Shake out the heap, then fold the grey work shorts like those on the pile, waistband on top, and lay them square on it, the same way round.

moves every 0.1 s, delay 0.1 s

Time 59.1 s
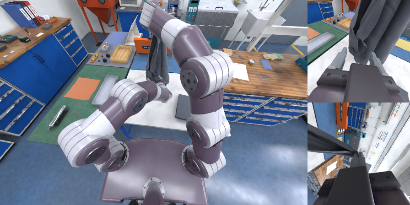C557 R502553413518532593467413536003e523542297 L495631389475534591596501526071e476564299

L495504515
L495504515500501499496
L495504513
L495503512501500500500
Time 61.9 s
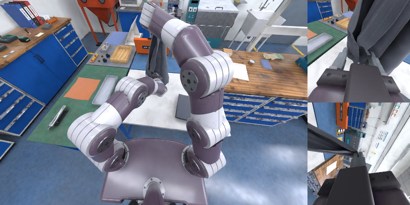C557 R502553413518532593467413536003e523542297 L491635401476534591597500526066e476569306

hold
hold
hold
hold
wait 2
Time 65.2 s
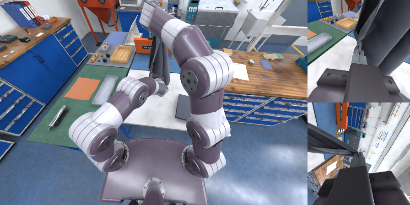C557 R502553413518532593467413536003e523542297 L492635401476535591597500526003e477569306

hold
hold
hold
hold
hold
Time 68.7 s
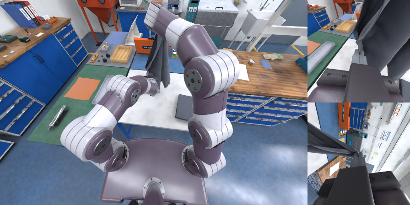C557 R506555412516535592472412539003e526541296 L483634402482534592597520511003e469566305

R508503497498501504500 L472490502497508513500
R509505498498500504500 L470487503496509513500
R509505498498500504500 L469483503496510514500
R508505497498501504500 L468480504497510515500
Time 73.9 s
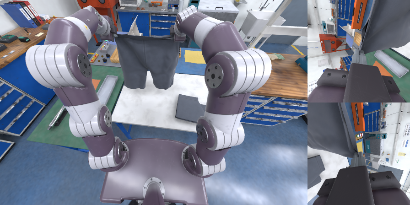C557 R526571410504557582503418557003e537538294 L440572416505557582497582443003e444538299

hold
hold
hold
hold
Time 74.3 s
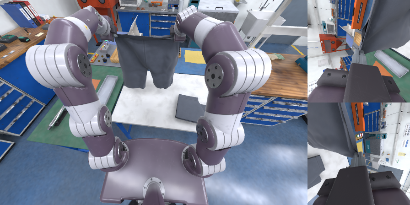C557 R526571410504557582503418557003e537538294 L440572416505557582497582443003e444538299

hold
hold
hold
hold
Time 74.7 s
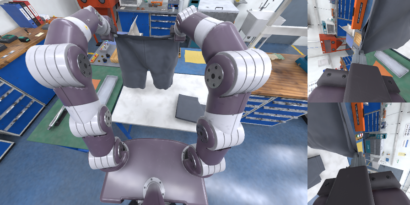C557 R526571410504557582503418557003e537538294 L440572416505557582497582443003e444538299

hold
hold
hold
hold
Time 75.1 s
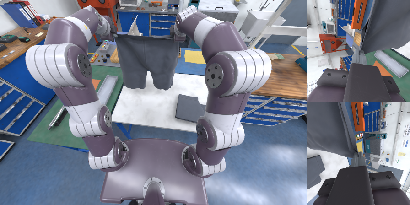C557 R526571410504557582503418557003e537538294 L440572416505557582497582443003e444538299

hold
R500495495503498504500 L503495509503507498500
R500490492506496507500 L504489517507513496500
R501481492507497505500 L502480510508510497500
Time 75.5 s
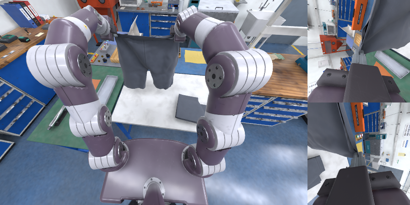C557 R526570409500554584505416554003e538537291 L440571419511555583495583445003e442540303

R501472493506499502500 L501471499507504499500
R501460496507500500500 L501459497507501499500
R502459504507500499500 L501458504507500499500
R502500524501500500500 L502499524502500500500
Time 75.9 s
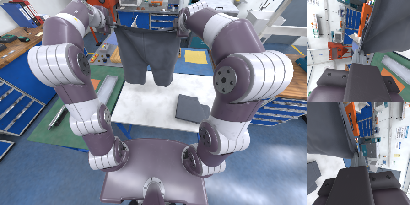C557 R526556408497546589506411546003e538536289 L441557421518546587494589455003e442540303

R502545537495501501500 L502545537495501500500
R501566511491501501500 L501567511491501501500
R499556472490500501500 L499557472490500501500
R499501451497500501500 L499501451497499501500
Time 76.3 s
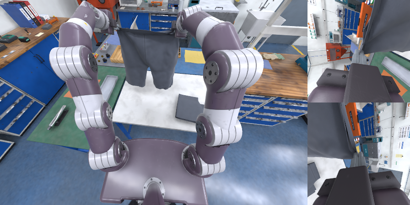C557 R526575413497554584507416554003e538538291 L441576426518553583493585447003e442542304

R500446458505500500500 L500445457505500500500
R502431488509500498500 L501430488508500500500
R502445522510500498500 L501444523509500499500
R502499551503500500500 L501500551503500499500
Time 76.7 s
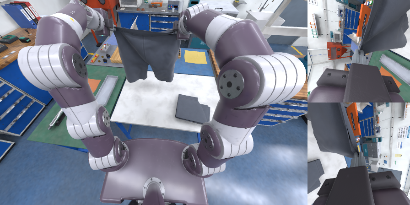C556 R526558405497548587506413548003e539535288 L440558418518548586493588452003e442538302

R502550554495501501500 L502551554496501500500
R501567513491501501500 L501568513492501501500
R500554464491500501500 L499553463491500501500
R499496443498500501500 L499495443497499501500
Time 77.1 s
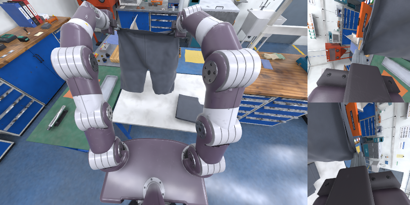C557 R526573416497553585507416553003e538540295 L441574429519552583493585448003e441545308

R500446456505500500500 L501446456504500500500
R502433492508500499500 L501433492508500500500
R502448527509501499500 L501449528509500499500
R502501550503501499500 L502502550503500499500
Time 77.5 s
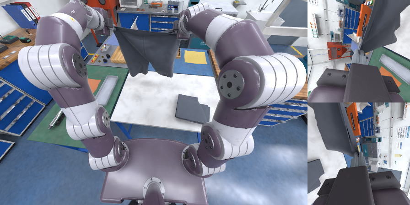C556 R526557405497548587506413548003e539535289 L440558418517548586493588453003e442538303

R502550550496500500500 L502550549496501500500
R501566513492500501500 L501567512492501500500
R500554471492500502500 L500555471492500501500
R500513460498500501500 L500514460498500501500
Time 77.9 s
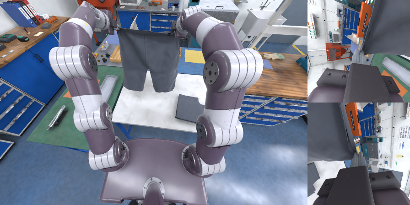C557 R526576413497554584507416554003e538538290 L441576426518552583494585448003e442542303

R501481476503500499500 L501481475502500500500
R501479495504501499500 L501479495503500500500
R501489507503501500500 L500489507503500500500
R501496507502500500500 L500496507502500500500
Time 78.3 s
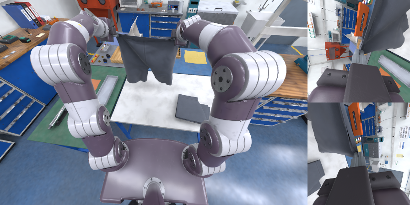C556 R526571409497551586506414551003e538537292 L441571422518550585493586450003e442540306

R501496501
L501496495
L501495493501500500500
hold
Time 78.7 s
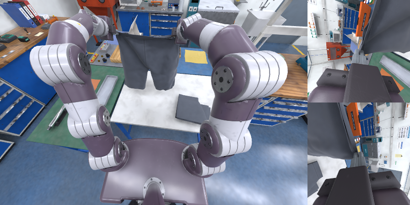C557 R526570408497549587506413549003e538536289 L441571421518549585494587452003e442540302

hold
hold
hold
R501498499 L501498499
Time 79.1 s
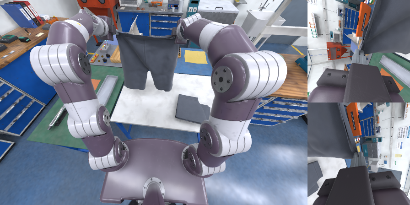C557 R526570409497549587506413550003e538537290 L441571422518549585494587452003e442540303

R501498498 L501498498
hold
hold
L501499499
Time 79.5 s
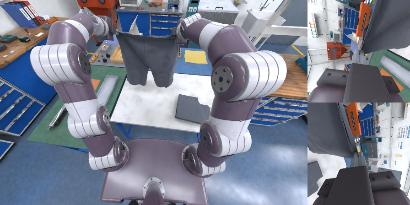C557 R526570409497549587506413549003e538537290 L441571422518549586494587452003e442540303

hold
hold
R501498498
hold
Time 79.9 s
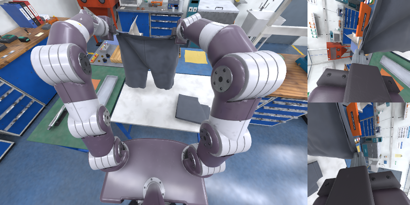C557 R526570409497549587506413549003e538537290 L441571422518549586494587452003e442540303

hold
hold
hold
hold
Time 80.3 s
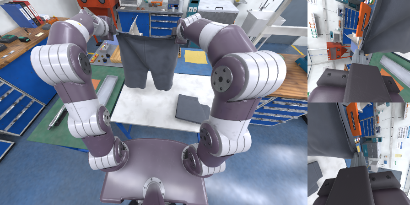C557 R526570409497549587506413549003e538537290 L441571422518549586494587452003e442540303

hold
hold
hold
hold
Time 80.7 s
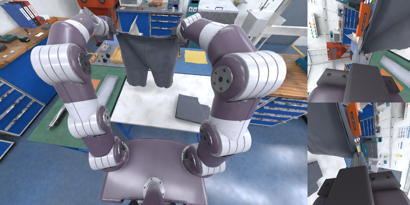C557 R526570409497549587506413549003e538537290 L441571422518549586494587452003e442540303

hold
hold
hold
hold
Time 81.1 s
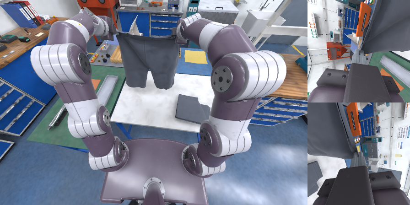C557 R526570409497549587506413549003e538537290 L441571422518549586494587452003e442540303

hold
hold
hold
hold
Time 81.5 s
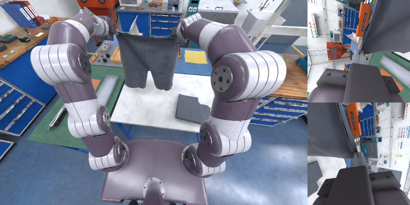C557 R526570409497549587506413549003e538537290 L441571422518549586494587452003e442540303

hold
hold
hold
hold
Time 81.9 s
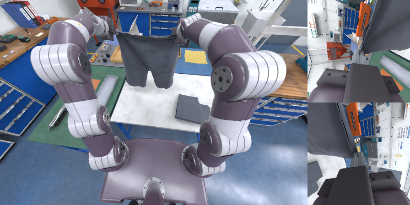C557 R526570409497549587506413549003e538537290 L441571422518549586494587452003e442540303

hold
hold
hold
hold
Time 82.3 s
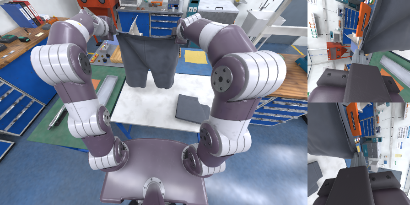C557 R526570409497549587506413549003e538537290 L441571422518549586494587452003e442540303

hold
hold
hold
hold
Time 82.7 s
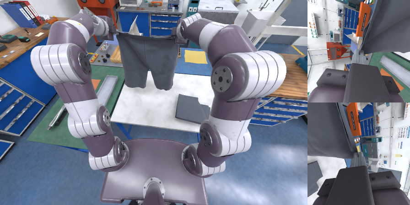C557 R526570409497549587506413549003e538537290 L441571422518549586494587452003e442540303

hold
hold
hold
hold
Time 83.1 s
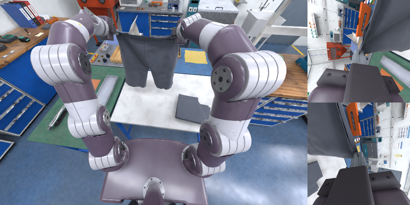C557 R526570409497549587506413549003e538537290 L441571422518549586494587452003e442540303

hold
hold
hold
hold
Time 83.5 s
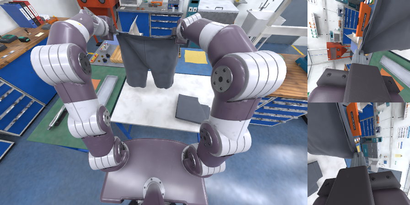C557 R526570409497549587506413549003e538537290 L441571422518549586494587452003e442540303

hold
hold
hold
hold
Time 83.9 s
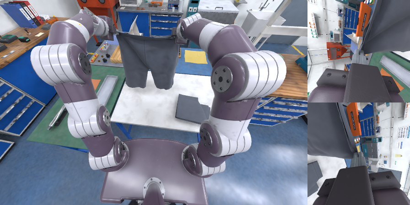C557 R526570409497549587506413549003e538537290 L441571422518549586494587452003e442540303

hold
hold
hold
hold
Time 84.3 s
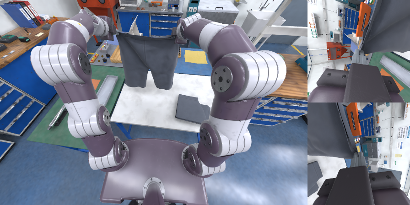C557 R526570409497549587506413549003e538537290 L441571422518549586494587452003e442540303

hold
hold
hold
hold
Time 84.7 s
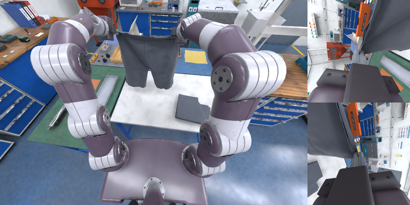C557 R526570409497549587506413549003e538537290 L441571422518549586494587452003e442540303

hold
hold
hold
hold
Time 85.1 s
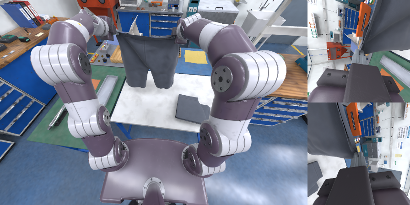C557 R526570409497549587506413549003e538537290 L441571422518549586494587452003e442540303

hold
hold
hold
hold
